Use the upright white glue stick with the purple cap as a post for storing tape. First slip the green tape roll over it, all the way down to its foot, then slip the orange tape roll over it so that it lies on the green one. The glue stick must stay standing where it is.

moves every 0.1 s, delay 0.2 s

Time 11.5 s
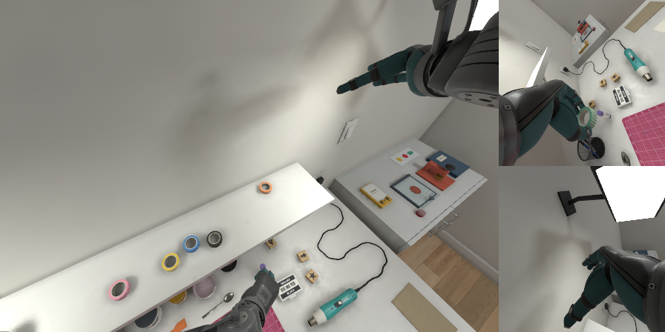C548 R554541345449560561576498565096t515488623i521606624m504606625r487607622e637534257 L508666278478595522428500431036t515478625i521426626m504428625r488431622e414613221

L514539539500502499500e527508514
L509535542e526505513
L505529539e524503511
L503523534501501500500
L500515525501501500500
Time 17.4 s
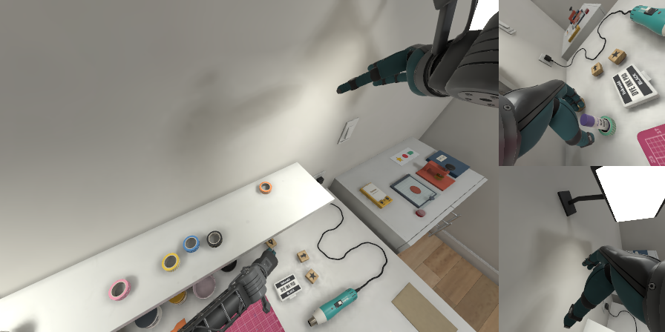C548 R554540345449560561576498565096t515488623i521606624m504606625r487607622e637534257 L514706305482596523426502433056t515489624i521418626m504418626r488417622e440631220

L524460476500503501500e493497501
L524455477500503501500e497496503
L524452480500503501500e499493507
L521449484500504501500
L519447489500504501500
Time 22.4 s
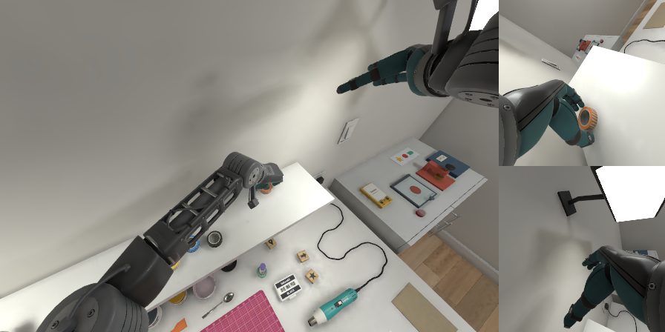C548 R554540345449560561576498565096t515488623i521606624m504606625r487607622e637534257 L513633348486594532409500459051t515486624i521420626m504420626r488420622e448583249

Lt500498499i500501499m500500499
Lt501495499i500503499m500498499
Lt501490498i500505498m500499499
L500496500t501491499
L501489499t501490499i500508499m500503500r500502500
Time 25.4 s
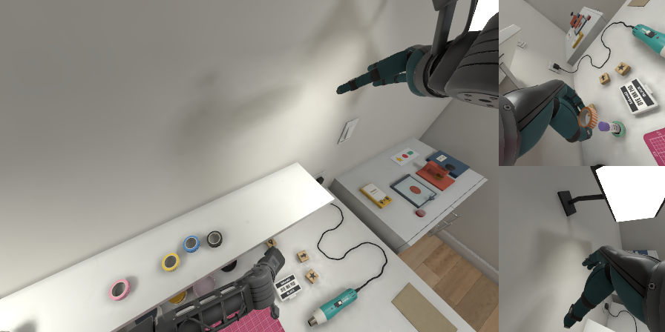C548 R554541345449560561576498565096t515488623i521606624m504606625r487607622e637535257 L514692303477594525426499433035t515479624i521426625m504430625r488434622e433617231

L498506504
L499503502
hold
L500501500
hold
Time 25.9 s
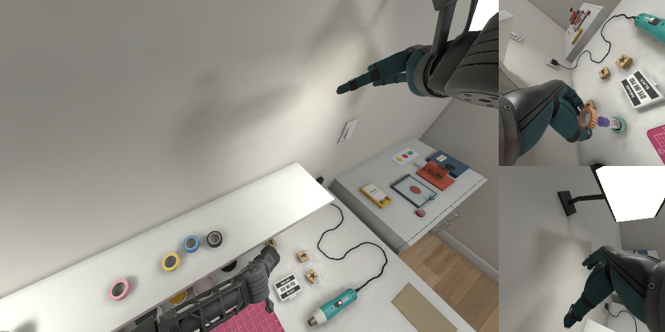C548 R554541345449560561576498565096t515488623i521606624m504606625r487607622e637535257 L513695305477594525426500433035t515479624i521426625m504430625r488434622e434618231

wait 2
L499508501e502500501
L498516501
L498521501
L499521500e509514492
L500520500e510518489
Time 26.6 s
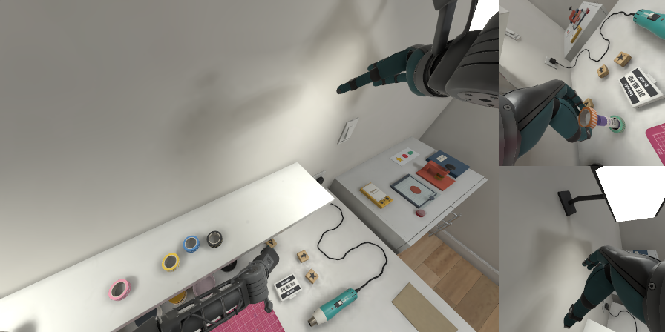C548 R554540345449560561576498565096t515488623i521606624m504606625r487607622e637535257 L513699305477594525426500433035t515479624i521426625m504430625r488434622e435618231

L500519499e510520486
L500522500e513520486
L500526500e516520486
L500528500e519519486
L500528500e519517487
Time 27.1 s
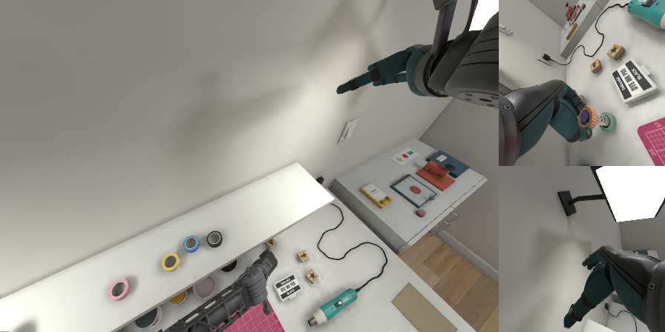C548 R554540345449560561576498565096t515488623i521606624m504606625r487607622e637535257 L513711305477594525426500433035t515479624i521426625m504430625r488434622e442628224

L499523500e517513490
L500517499t500489498i500509499m500502499e513509493
L500509500
L500504500
hold
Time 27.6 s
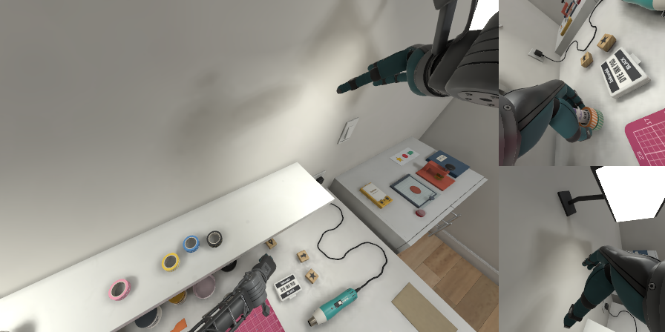C548 R554540345449560561576498565096t515488623i521606624m504606625r487607622e637535257 L512721305477594525426500433035t515479624i521426626m504430625r488434622e448634220

hold
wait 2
L500500500t501495499i500505499m500501500
Lt501500500i500501500m500501500e501503496
L500499500t500502500i500498500m500498500r500498500
L500497499t500504500i500496500m500495500r500495500e501504494
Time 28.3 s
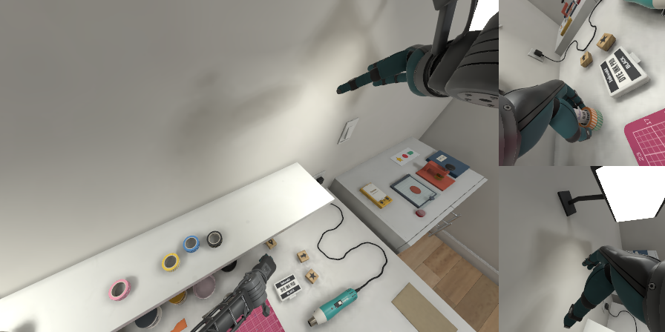C548 R554540345449560561576498565096t515488623i521606624m504606625r487607622e637535257 L513722305477594526426500433036t514479624i522426626m504430625r488434622e449634220

L500491500t500510500i500490500m500487500r500484500e496502496
L500484500t500521500i500480499m500477500r500473500e491500498
L499473501e484496501
L499463500m500488500r500487499e480494501
L500459495i499498500e478494499
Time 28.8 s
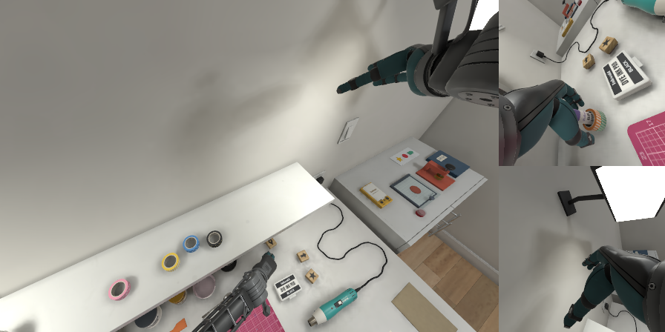C548 R554540345449560561576498565096t515488623i521606624m504606625r487607622e637535257 L512717305477594525426500433069t514495625i522410626m504412625r487412623e448635218

L500460487e476496496
L496464474e472499489
L492467466e469500482
L486472464e469500480
L485477470e472498482
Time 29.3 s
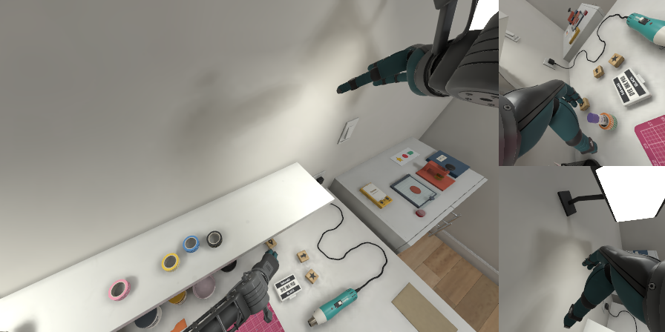C548 R554540345449560561576498565096t515488623i521606624m504606625r487607622e637535257 L511696296477594526426500433082t514502624i521405625m504405625r487405622e433633214

L486484478
L490489486
L495494492
L498497496
hold
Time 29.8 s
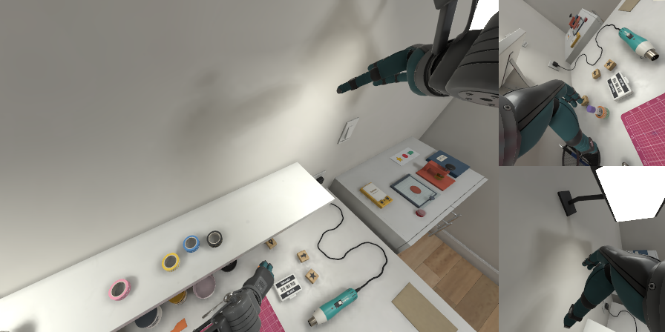C548 R554540345449560561576498565096t515488623i521606624m504606625r487607622e637535257 L505688286477594526426500433082t514502624i521405625m504405625r487405622e423633207

hold
hold
hold
hold
hold
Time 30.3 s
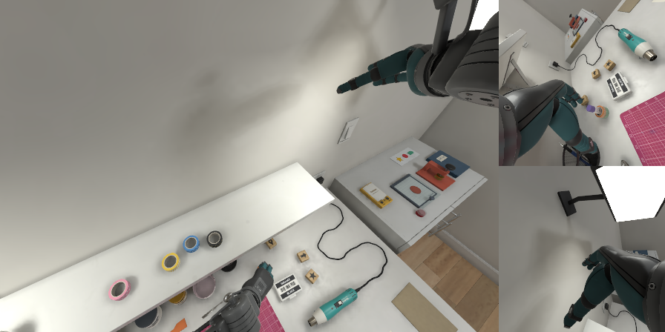C548 R554540345449560561576498565096t515488623i521606624m504606625r487607622e637534257 L505688285477594525426500433082t514502624i521405625m504405625r487405622e423632207

hold
hold
hold
hold
hold
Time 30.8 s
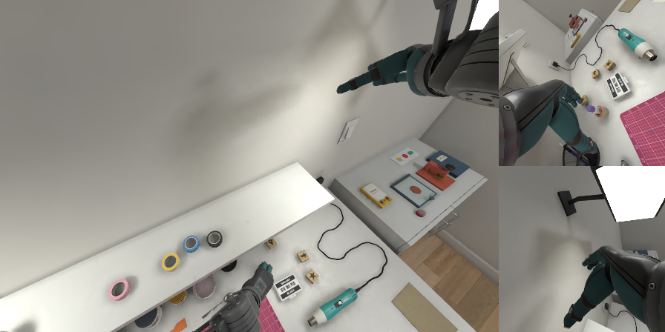C548 R554540345449560561576498565096t515488623i521606624m504606625r487607622e637534257 L505688285477594525426500433082t514502624i521405625m504405625r487405622e423632207

done
